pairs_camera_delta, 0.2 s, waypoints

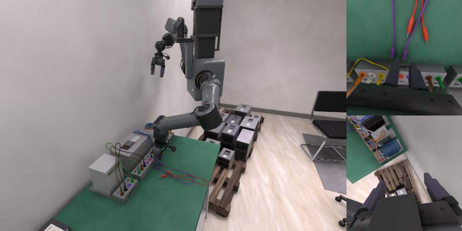R -127 -322 1403, -14 92 37, -74 -34 58, 94. L -97 274 1118, -15 83 53, -52 39 -76, 25. Base. Camera 817, -2 -89 -45

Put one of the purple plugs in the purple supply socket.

R: position x=+0 y=+0 z=+0 | L: position x=+0 y=+9 z=+4 rotation rx=+0.0 ry=+0.7 rz=+0.3 | base forward=+0 left=+0 turn_left=+0.0
